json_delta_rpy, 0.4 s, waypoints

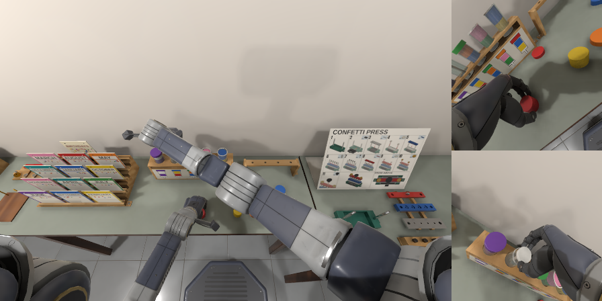R 575 232 1004, -1 3 -100, 100 1 -1, 31, tips 14 22 124, 24 67 126, 6 68 125, -10 43 56, -22 42 51. L 363 107 826, 0 0 -100, -99 16 0, 37, tips 15 -20 125, 24 -72 125, 6 -72 125, -10 -40 66, -21 -39 59. Base. Head 0 52. Camera 109 2 1588, 61 0 -79, 0 -100 0

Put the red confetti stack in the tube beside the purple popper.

{"right": {"position": {"x": 0.3, "y": 0.4, "z": -10.4}, "rotation": {"roll": 0.1, "pitch": -0.1, "yaw": 0.0}, "grip": 0.17, "thumb": {"thumb_x": 1.6, "thumb_y": 14.4, "thumb_z": -3.0}, "index": {"index_x": -1.3, "index_y": -7.9, "index_z": -1.8}, "middle": {"middle_x": -0.1, "middle_y": -5.4, "middle_z": -1.7}, "ring": {"ring_x": -0.1, "ring_y": 0.3, "ring_z": -0.2}, "little": {"little_x": 0.7, "little_y": -0.8, "little_z": 0.6}}, "left": {"position": {"x": -0.2, "y": 0.0, "z": 0.7}, "grip": 0.20, "thumb": {"thumb_x": 0.1, "thumb_y": -1.6, "thumb_z": -0.3}, "index": {"index_x": 0.0, "index_y": 6.6, "index_z": 0.0}, "middle": {"middle_x": 0.5, "middle_y": 3.7, "middle_z": 0.1}, "ring": {"ring_x": 0.0, "ring_y": 0.0, "ring_z": 0.1}, "little": {"little_x": -0.4, "little_y": 0.0, "little_z": 0.1}}, "head": {"pan": -0.1, "tilt": -0.1}}
